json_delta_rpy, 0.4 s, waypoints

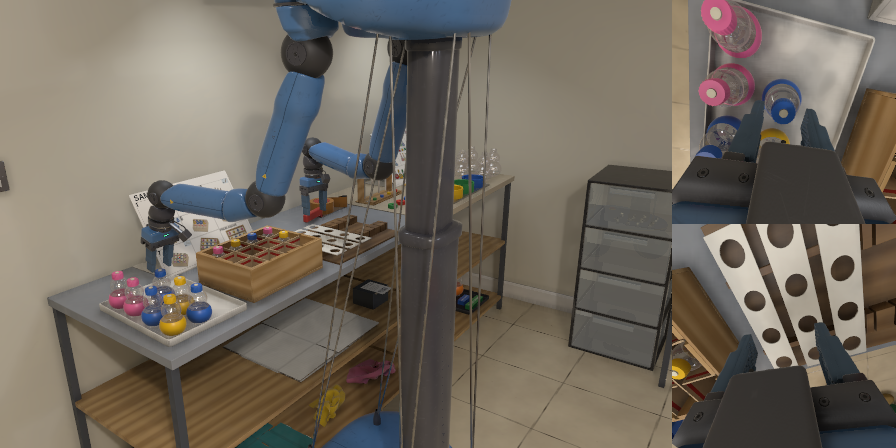R 505 -292 151, 0 0 -100, -17 -98 0, 68. L 572 328 136, 26 0 -97, 0 -100 0, 44. Base. Camera -754 1197 740, 58 -75 -32, -79 -61 -3

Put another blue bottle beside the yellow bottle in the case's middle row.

{"right": {"position": {"x": 0.0, "y": -0.4, "z": -0.5}, "rotation": {"roll": 0.2, "pitch": -0.1, "yaw": -0.1}}, "left": {"position": {"x": 1.3, "y": -1.7, "z": -21.0}, "rotation": {"roll": 0.3, "pitch": 0.0, "yaw": 0.3}}, "base": {"forward": -0.3, "left": 0.0, "turn_left": 0.0}}
